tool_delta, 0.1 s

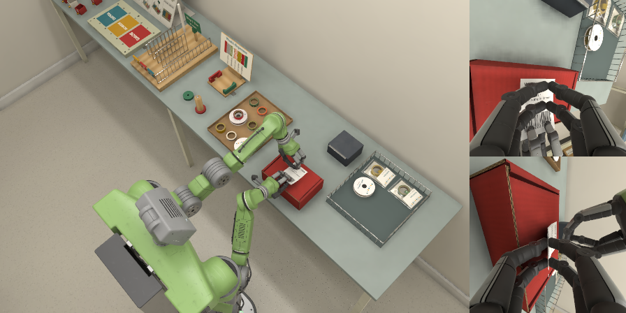R 73 1678 896, 64 46 62, 33 -89 32, 0, tips 18 -5 145, 18 7 146, -18 6 146, -18 -5 145. L 131 1658 956, 39 88 -28, 68 -48 -56, 0, tips 19 7 146, 18 -6 146, -18 -9 146, -18 4 146. Base. Camera 1789, -8 85 52, 100 9 0

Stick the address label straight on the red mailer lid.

R500499500504500500500t500509496i500484492m500485493r500513494 L495497517500500500501t500497499i500504498m500504499r500496499 B500500500
